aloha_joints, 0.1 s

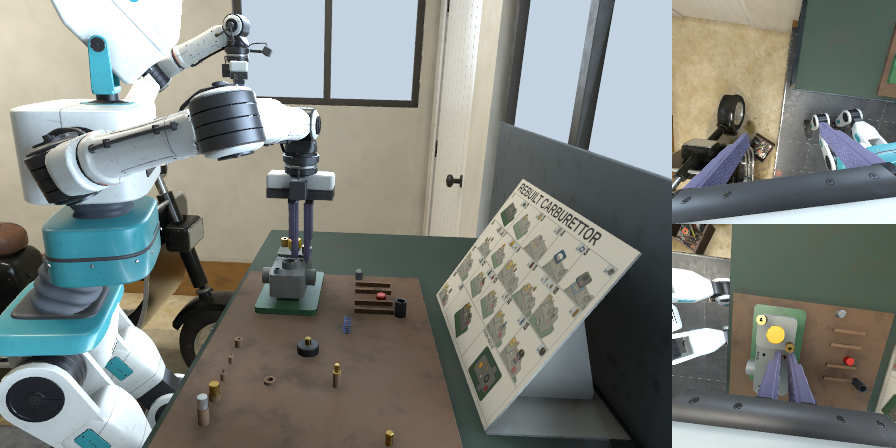R joints 111 36 -105 106 -74 83 -6, 434 -141 105, 0 0 -100, 96 -29 0, 13. L joints 169 66 -136 98 -59 115 -153, 337 414 318, 0 0 -100, 0 -100 0, 128. Torso joints 299. Base. Camera 293 -1062 455, 21 93 -29, 98 -22 2
[2.955, 1.145, -2.377, 1.704, -1.027, 2.013, -2.677, 1.00, 1.935, 0.628, -1.827, 1.843, -1.299, 1.457, -0.112, 0.10, 0.299, 0.000, 0.000, 0.000]

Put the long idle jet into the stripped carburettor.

[2.955, 1.148, -2.378, 1.707, -1.029, 2.011, -2.676, 1.00, 1.971, 0.624, -1.829, 1.833, -1.266, 1.471, -0.122, 0.10, 0.300, 0.000, 0.000, 0.000]
